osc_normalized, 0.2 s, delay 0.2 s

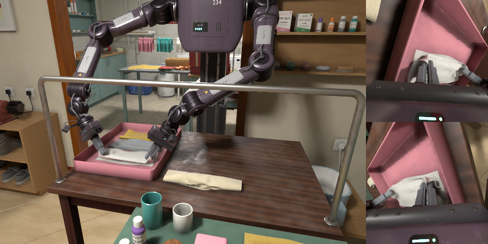R 442 -389 33, 21 56 -80, -29 -74 -60, 2. L 442 -182 34, 20 -55 -81, 29 -76 59, 2. Base. Camera 1268 158 510, -91 -22 -35, -23 97 0

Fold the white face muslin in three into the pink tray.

[0.022, -0.003, -0.001, 0.000, 0.000, 0.000, 1.00, 0.014, 0.000, -0.001, 0.000, 0.000, 0.000, 0.93, 0.000, 0.000, 0.000]
